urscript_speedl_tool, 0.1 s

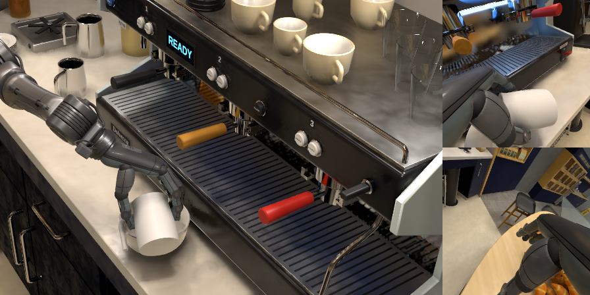R -1025 652 857, 0 100 0, 65 0 -76, 114, tips 18 -13 147, 25 124 148, 5 125 149, -15 125 145, -33 123 122. L -100 914 1138, 20 93 -32, -96 13 -23, 66, tips 18 -14 148, 25 -100 149, 5 -95 149, -15 -92 145, -33 -106 130. Camera 1041, 2 55 84, 100 -4 0

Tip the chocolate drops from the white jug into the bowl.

speedl(in_tool([-0.002, 0.003, 0.002, 0.00, 0.00, 0.00]), a=5) # right
rq_move(0) # right
set_thumb([0.000, 0.000, 0.000]) # right
set_index([0.000, 0.000, 0.000]) # right
set_middle([0.000, 0.000, 0.000]) # right
set_ring([0.000, 0.000, 0.000]) # right
set_little([0.000, 0.000, 0.000]) # right
speedl(in_tool([-0.018, 0.002, -0.008, 0.08, 0.46, -0.03]), a=5) # left
rq_move(141) # left
set_thumb([0.000, 0.000, 0.000]) # left
set_index([0.000, 0.000, 0.000]) # left
set_middle([0.000, 0.000, 0.000]) # left
set_ring([0.000, 0.000, 0.000]) # left
set_little([0.000, 0.000, 0.000]) # left
